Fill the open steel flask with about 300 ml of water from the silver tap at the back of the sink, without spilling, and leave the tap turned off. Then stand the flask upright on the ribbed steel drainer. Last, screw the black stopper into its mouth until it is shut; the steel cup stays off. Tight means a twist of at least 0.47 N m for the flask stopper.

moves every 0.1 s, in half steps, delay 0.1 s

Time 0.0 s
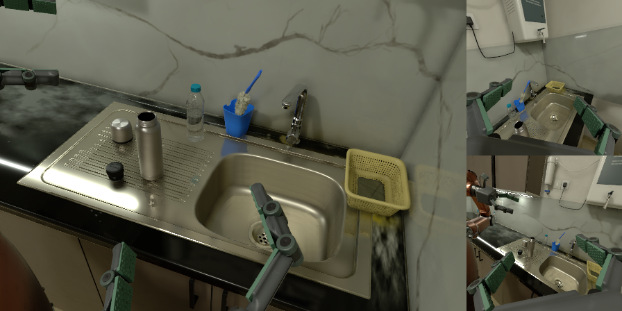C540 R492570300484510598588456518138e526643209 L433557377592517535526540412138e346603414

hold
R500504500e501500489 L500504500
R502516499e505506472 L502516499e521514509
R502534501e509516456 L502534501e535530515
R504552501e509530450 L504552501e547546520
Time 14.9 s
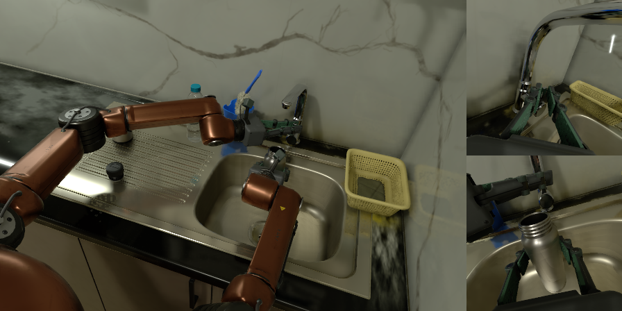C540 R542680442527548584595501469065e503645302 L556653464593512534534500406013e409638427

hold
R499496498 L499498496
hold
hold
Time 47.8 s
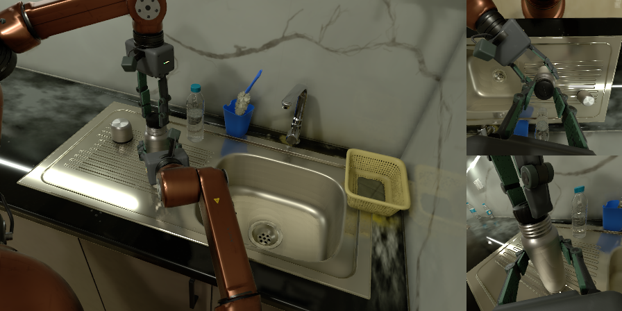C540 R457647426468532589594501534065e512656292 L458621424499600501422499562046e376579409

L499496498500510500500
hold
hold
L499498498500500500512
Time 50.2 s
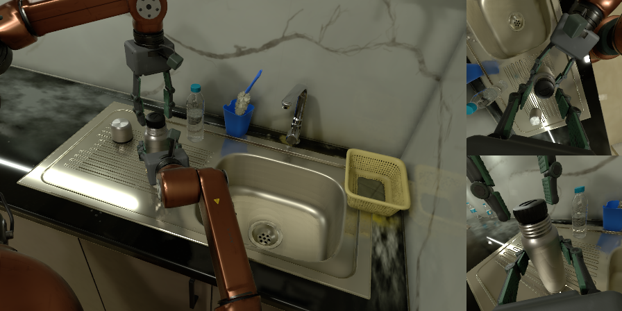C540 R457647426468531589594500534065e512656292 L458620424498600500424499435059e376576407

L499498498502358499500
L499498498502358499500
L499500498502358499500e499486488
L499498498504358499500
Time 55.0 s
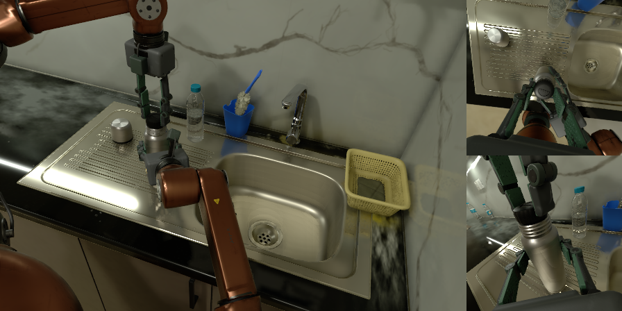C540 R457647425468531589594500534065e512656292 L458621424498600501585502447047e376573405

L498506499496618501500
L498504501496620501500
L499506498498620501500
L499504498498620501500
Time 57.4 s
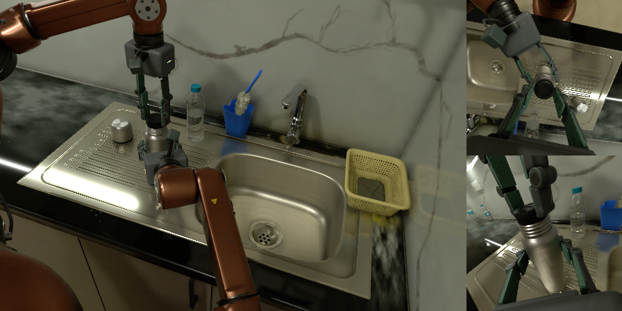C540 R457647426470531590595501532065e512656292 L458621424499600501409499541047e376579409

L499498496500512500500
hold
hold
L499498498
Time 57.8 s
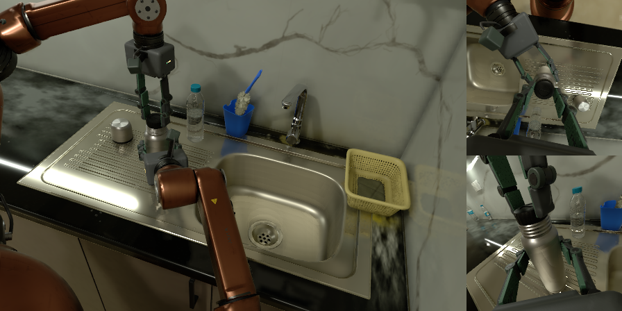C540 R457647426470531590595501532065e512656292 L458621424499600501410499544047e376579409

hold
R498500499499494498530 L499498498501506502519
hold
hold
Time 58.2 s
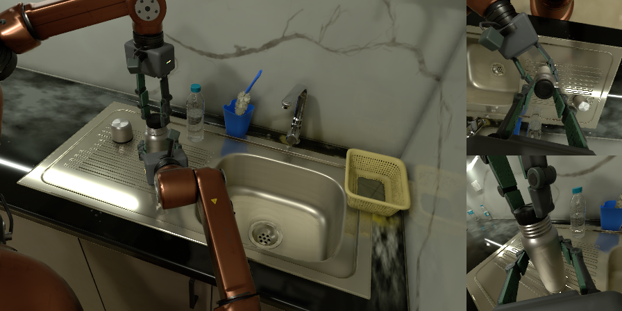C540 R457647426470531590595501532065e512656292 L458621424499600501411499545048e376579409

R499500498
hold
hold
R501498498 L499498498
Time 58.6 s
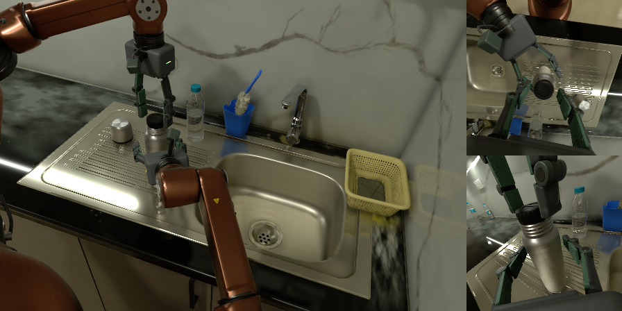C540 R457647426468531589594500534093e512656292 L458621424498600501412498547066e377579409

R506494484 L497482497
R511488466 L494460491
R521478438 L479438475
R529470415 L461426455
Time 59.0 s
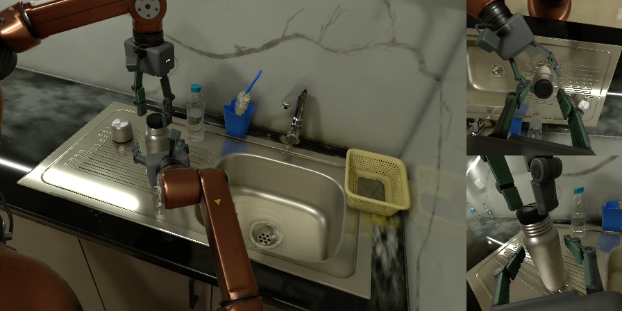C540 R458647424468531589594500534095e513656290 L457619424498600501412498547066e377578409

R530470413 L448436446
R527474424 L446456446
R522478436 L449474450e466514499
R522480442 L452484453e462504492
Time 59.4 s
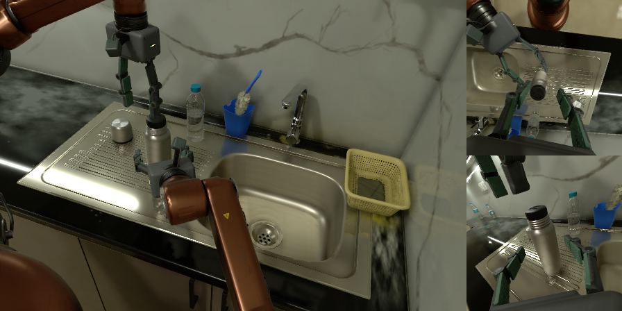C540 R462642411468531590594500534095e521657282 L451609416499600501412498547066e373579409

R520480445 L454490452e459498486
R515484455 L462494461e465496487
R509490473 L477498475
R503496489
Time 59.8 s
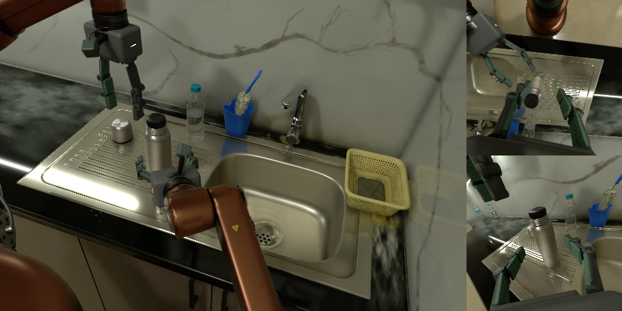C540 R465639402468531589594500534095e525658276 L443607409499600501412498547066e367580407

hold
hold
hold
hold
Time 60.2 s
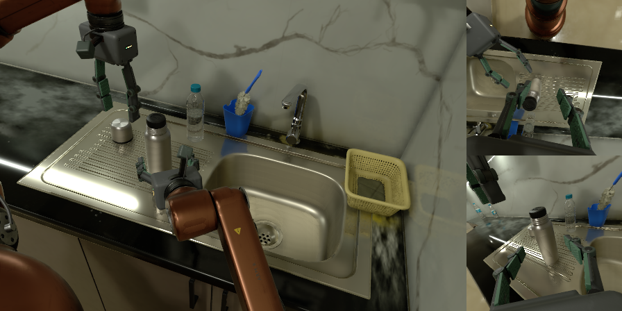C540 R466639401468531589594500534095e526657275 L442607408498600501412498547066e365580407

hold
hold
hold
hold
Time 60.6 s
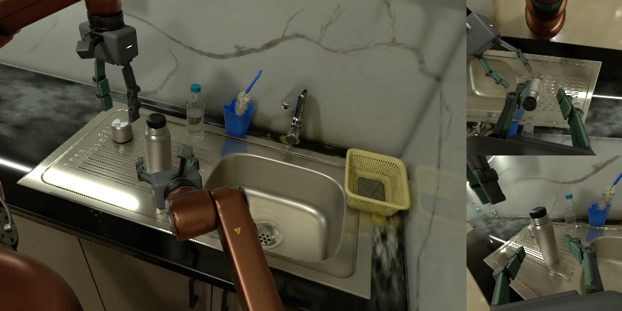C540 R466639401468531589594500534095e526657275 L442607408498600501412498547066e366580407

hold
hold
hold
hold
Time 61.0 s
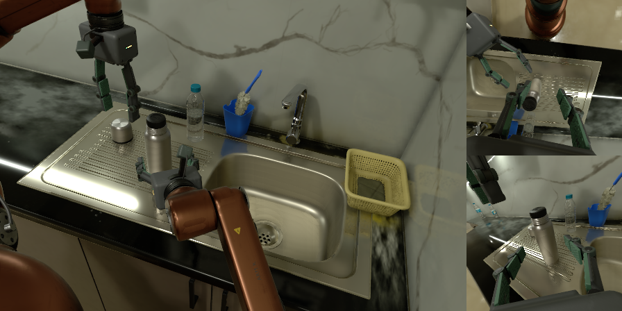C540 R466639401468531589594500534095e526657275 L442607408498600501412498547066e366580407

done
